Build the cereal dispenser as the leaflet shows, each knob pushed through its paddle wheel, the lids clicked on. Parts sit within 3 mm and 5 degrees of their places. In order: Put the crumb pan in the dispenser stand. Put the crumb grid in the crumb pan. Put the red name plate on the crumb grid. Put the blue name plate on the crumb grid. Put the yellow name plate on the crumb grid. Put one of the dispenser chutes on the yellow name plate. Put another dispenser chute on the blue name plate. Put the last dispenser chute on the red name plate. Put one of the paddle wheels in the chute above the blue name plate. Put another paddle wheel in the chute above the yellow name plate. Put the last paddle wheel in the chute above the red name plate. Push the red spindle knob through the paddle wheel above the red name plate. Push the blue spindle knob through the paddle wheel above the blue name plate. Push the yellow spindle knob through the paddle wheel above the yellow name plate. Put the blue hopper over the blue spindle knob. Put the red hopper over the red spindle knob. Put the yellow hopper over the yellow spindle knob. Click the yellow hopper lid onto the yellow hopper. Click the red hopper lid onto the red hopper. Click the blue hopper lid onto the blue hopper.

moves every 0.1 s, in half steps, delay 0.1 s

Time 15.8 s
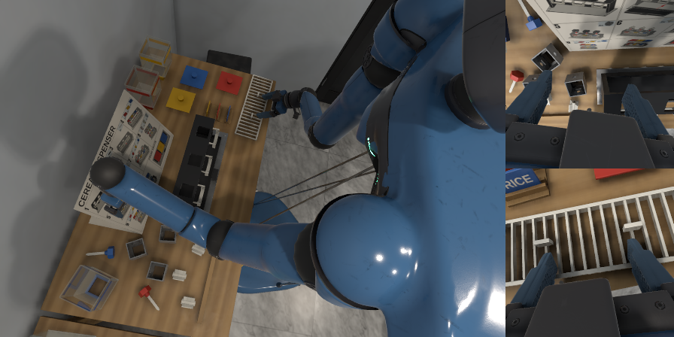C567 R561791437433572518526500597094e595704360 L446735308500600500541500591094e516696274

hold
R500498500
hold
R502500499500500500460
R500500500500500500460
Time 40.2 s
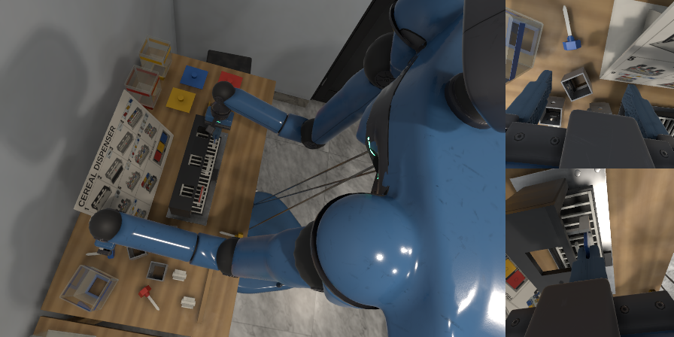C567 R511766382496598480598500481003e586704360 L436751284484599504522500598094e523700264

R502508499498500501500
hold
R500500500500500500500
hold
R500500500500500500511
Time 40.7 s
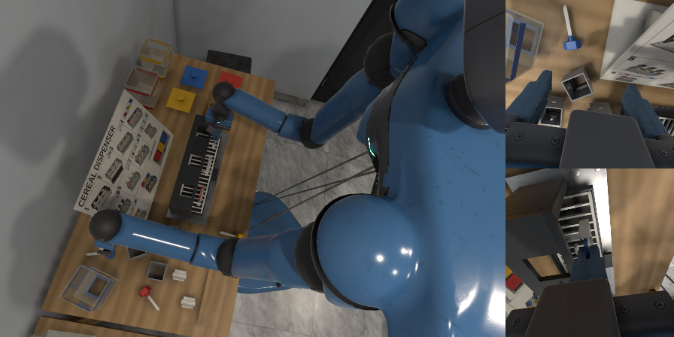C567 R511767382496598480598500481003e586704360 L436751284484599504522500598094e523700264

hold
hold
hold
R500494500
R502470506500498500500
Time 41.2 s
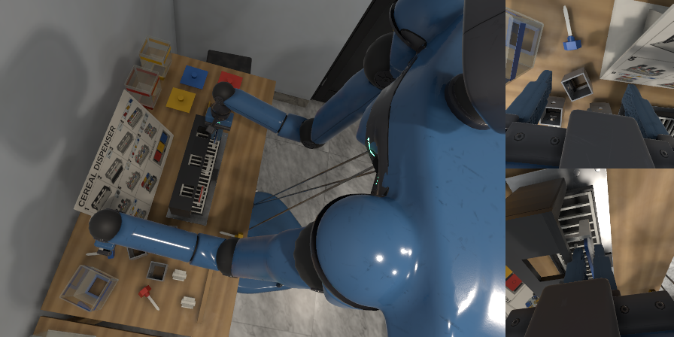C567 R511768382496598480598500481014e586704360 L436751284484599504522500598094e523700264

R502448512500494500500
R503452514500482500500
R502470512500464500500
R501482515500438500500
R500486519500416500500
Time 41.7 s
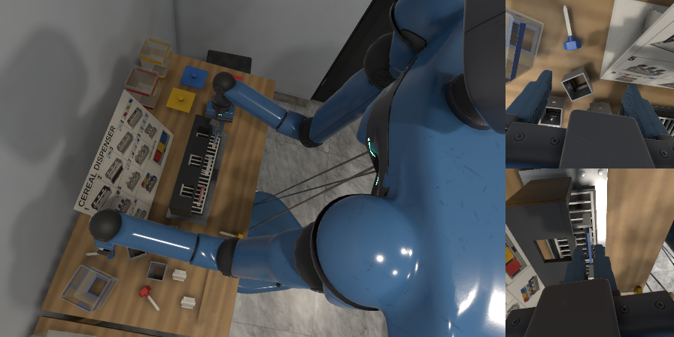C567 R512758384499598480600500496014e584703361 L436751284484599504522500598094e523700264

R501488523500406500500
R499490523500402500500
R498492524500402500500
R496494527503402501500
R495496529503400501500
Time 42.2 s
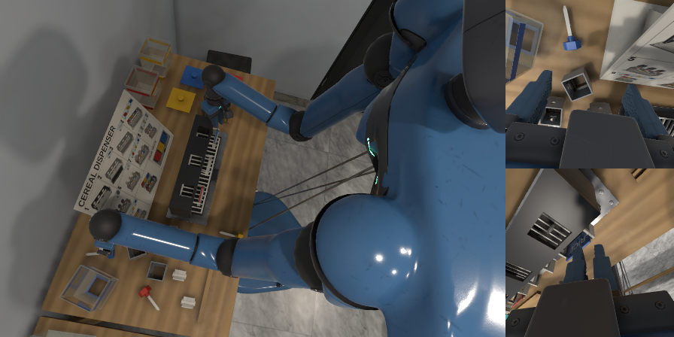C567 R512755391516598488559501581014e575701365 L436751284484599504522500598094e523700264

R493498530501400502500
R488502534501402504500
R485508537501402504500
R481512544501400502500
R478520554501400502500
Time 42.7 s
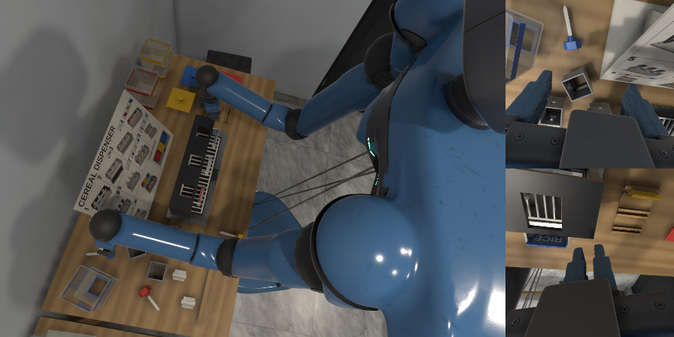C567 R508756401516599505468500595014e572701366 L436751284484599504522500598094e523700264

R480534566502400499500
R483546573503402497500
R484554571504414499500
R487558561504428501500
R494558544504452501500
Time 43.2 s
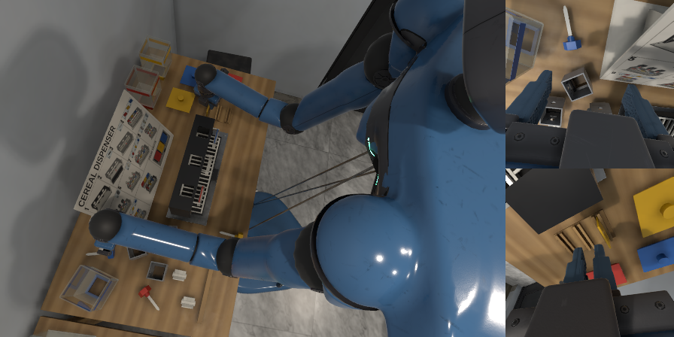C567 R503768419507598518406500535014e568699371 L436751284484599504522500598094e523700264

R499554528503476501500
R500532513
R501510502
R500500500502500499500
hold
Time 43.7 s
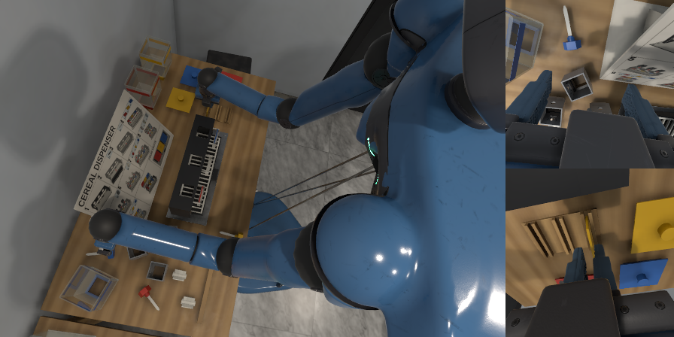C567 R503777425504598520402500519014e567698373 L436751284484599504522500598094e523700264

hold
R499516503
R498534507499500503500
R499536509
R500530506
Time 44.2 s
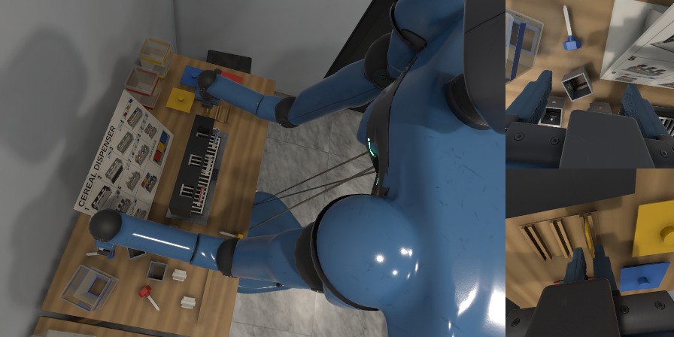C567 R503781425504598520402500519014e565697374 L436751284484599504522500598094e523700264

R500528506
R500524506
R501514502
hold
hold
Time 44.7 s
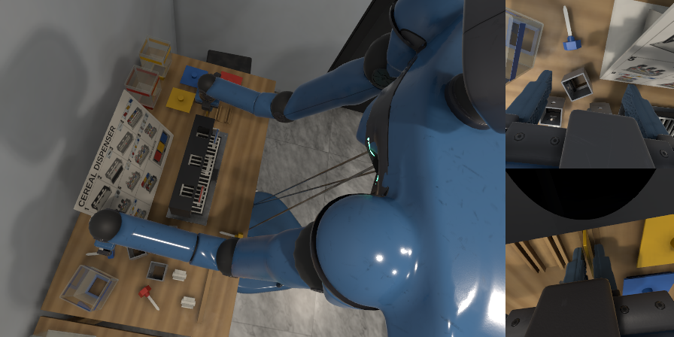C567 R503788427503598520402499519014e562695377 L436751284484599504522500598094e523700264

R502500499500500500486
hold
hold
hold
hold
hold
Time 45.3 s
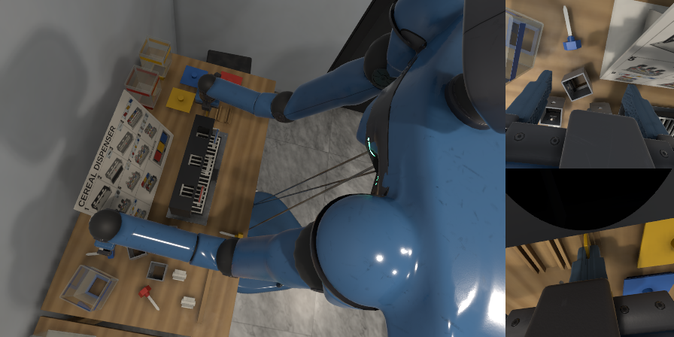C567 R503788427503598520402500519003e562696377 L436751284484599504522500598094e523700264

R500494500
R500466500
R501434496
R506412481
R509400465
R511396452
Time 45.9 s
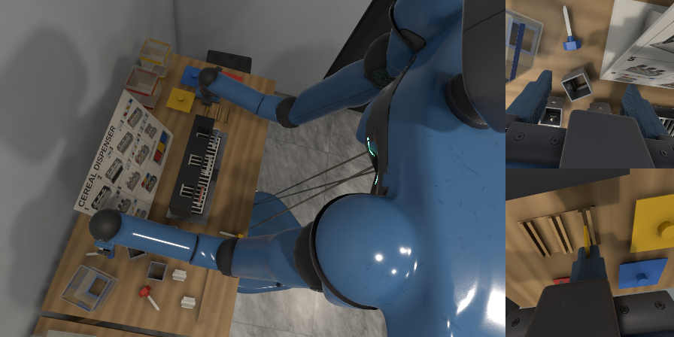C567 R503772424503598520402499519003e570700371 L436751284484599504522500598094e523700264

R510398442
R509416425
R507438409499500498500
R506458392
R506474380
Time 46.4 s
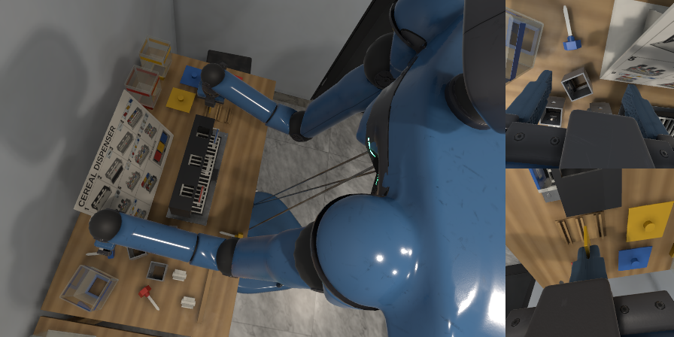C567 R505751407503598521402499518003e577702364 L436751284484599504522500598094e523700264

R507488375
R506500373
R501512373
R501520377
R499524391
